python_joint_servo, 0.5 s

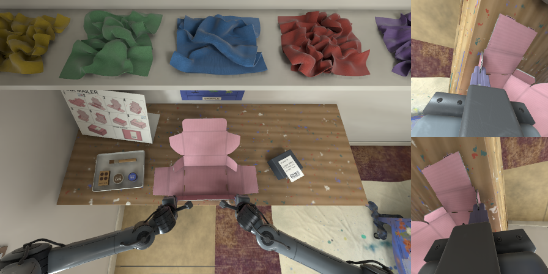R joints -9 41 -64 111 21 -62 147, 236 -155 59, 33 1 -94, -94 9 -33, 2. L joints 3 44 -80 111 21 -65 160, 229 150 59, 33 1 -94, 94 13 33, 2. Torso joints 729. Base. Camera 216 0 937, 36 0 -93, 0 -100 0
right.servo_j([-0.152, 0.712, -1.118, 1.943, 0.364, -1.086, 2.565])
right.gripper.move(0.002)
left.servo_j([0.058, 0.764, -1.388, 1.945, 0.370, -1.134, 2.798])
left.gripper.move(0.002)
torso.move(0.729)
base.move(0.000, 0.000, 0.000)

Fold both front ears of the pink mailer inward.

right.servo_j([-0.003, 0.751, -1.207, 1.943, 0.177, -1.124, 2.272])
right.gripper.move(0.000)
left.servo_j([0.112, 0.762, -1.365, 1.943, 0.207, -1.160, 2.389])
left.gripper.move(0.000)
